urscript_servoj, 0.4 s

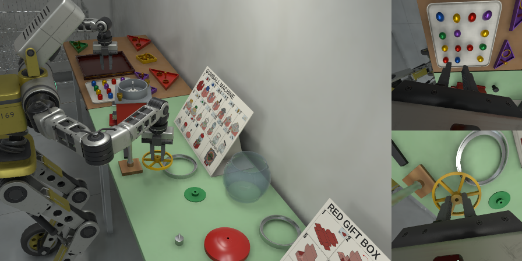R joints 100 68 -97 107 -85 92 -28, 416 -326 94, 0 0 -100, 92 -39 0, 25. L joints 123 75 -110 110 -78 99 -71, 379 363 157, 0 0 -100, 97 -26 0, 26. Torso joints 319. Base. Camera 29 -1518 1024, 34 77 -54, 92 -38 5
servoj([1.7515, 1.1830, -1.6910, 1.8612, -1.4915, 1.5985, -0.4918]) # right
rq_move(197) # right
servoj([2.1446, 1.3157, -1.9152, 1.9154, -1.3658, 1.7209, -1.2389]) # left
rq_move(194) # left
set_torso([0.319])
set_base([0.000, 0.000, 0.0000])

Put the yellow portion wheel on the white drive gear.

servoj([1.8360, 0.9486, -1.6615, 1.8775, -1.3878, 1.6462, 0.0708]) # right
rq_move(221) # right
servoj([2.1458, 1.3160, -1.9144, 1.9146, -1.3644, 1.7227, -1.2395]) # left
set_torso([0.318])
